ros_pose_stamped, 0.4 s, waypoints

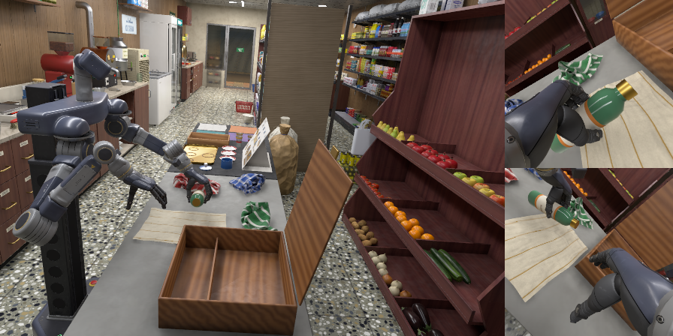R 347 -282 183, 5 2 -100, 95 29 5, 96, tips 15 -12 123, 21 106 124, 4 106 125, -13 107 122, -28 104 102. L 505 -55 109, 2 -17 -98, -100 -6 -1, 47, tips 15 -11 125, 20 -73 125, 4 -73 126, -13 -75 122, -27 -86 110. Base. Camera 665 -1398 745, 4 94 -33, 100 -1 8
right_pose: {position: {x: 0.3470, y: -0.2823, z: 0.1831}, orientation: {x: 0.594, y: 0.804, z: 0.021, w: 0.015}}
right_gripper: {position: 0.0960}
right_thumb: {thumb_x: 0.0149, thumb_y: -0.0120, thumb_z: 0.1231}
right_index: {index_x: 0.0211, index_y: 0.1056, index_z: 0.1242}
right_middle: {middle_x: 0.0039, middle_y: 0.1063, middle_z: 0.1253}
right_ring: {ring_x: -0.0125, ring_y: 0.1067, ring_z: 0.1216}
right_little: {little_x: -0.0281, little_y: 0.1044, little_z: 0.1022}
left_pose: {position: {x: 0.5046, y: -0.0551, z: 0.1094}, orientation: {x: 0.724, y: -0.684, z: 0.067, w: 0.056}}
left_gripper: {position: 0.0470}
left_thumb: {thumb_x: 0.0154, thumb_y: -0.0111, thumb_z: 0.1245}
left_index: {index_x: 0.0204, index_y: -0.0729, index_z: 0.1252}
left_middle: {middle_x: 0.0036, middle_y: -0.0733, middle_z: 0.1258}
left_ring: {ring_x: -0.0125, ring_y: -0.0745, ring_z: 0.1216}
left_little: {little_x: -0.0272, little_y: -0.0857, little_z: 0.1102}
base: {forward: 0.0000, left: 0.0000, turn_left: 0.000}

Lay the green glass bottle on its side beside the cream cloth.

right_pose: {position: {x: 0.3361, y: -0.2870, z: 0.1560}, orientation: {x: 0.584, y: 0.811, z: 0.010, w: 0.008}}
left_pose: {position: {x: 0.4737, y: -0.0845, z: 0.0857}, orientation: {x: 0.713, y: -0.701, z: 0.016, w: 0.011}}
left_gripper: {position: 0.0323}
left_thumb: {thumb_x: 0.0173, thumb_y: -0.0470, thumb_z: 0.1164}
left_index: {index_x: 0.0202, index_y: -0.0543, index_z: 0.1204}
left_middle: {middle_x: 0.0042, middle_y: -0.0609, middle_z: 0.1222}
left_ring: {ring_x: -0.0123, ring_y: -0.0705, ring_z: 0.1207}
left_little: {little_x: -0.0276, little_y: -0.0873, little_z: 0.1101}
base: {forward: 0.0000, left: 0.0001, turn_left: 0.000}
